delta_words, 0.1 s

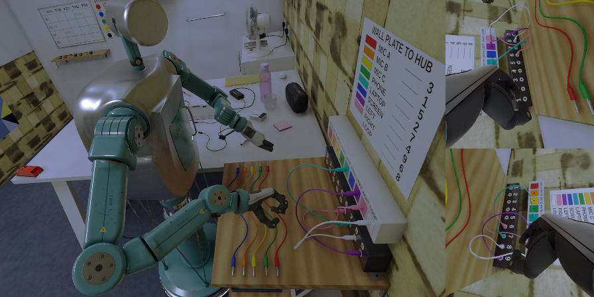R 76 620 456, 60 73 -34, 62 -15 77, 8, tips 18 30 106, 18 64 108, 6 43 74. L 87 648 828, 57 76 31, -51 3 86, 7, tips 18 -31 107, 18 -63 108, 7 -43 74. Base. Camera 778, -9 60 79, 99 15 0

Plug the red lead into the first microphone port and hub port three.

R left 12 down 25 near 21 tipnear 2 cw 14 tipleft 2 open 1t499500500i500500500m500500500 L left 1 down 17 away 2 tipaway 3 ccw 13 tipleft 1 open 1t500501500i500500500m500500500 B500500500
